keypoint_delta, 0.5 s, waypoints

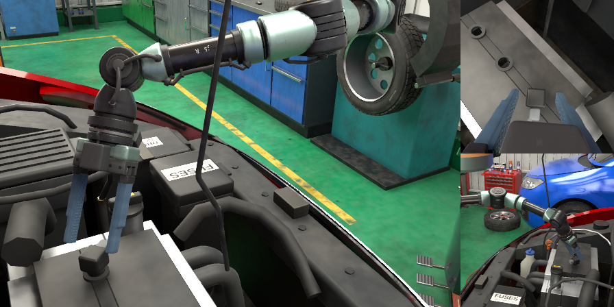R -192 410 524, -17 86 -48, -95 -1 31, 56. Camera 570, 0 46 89, 100 -1 0

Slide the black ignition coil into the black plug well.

R511425530500501500500501499
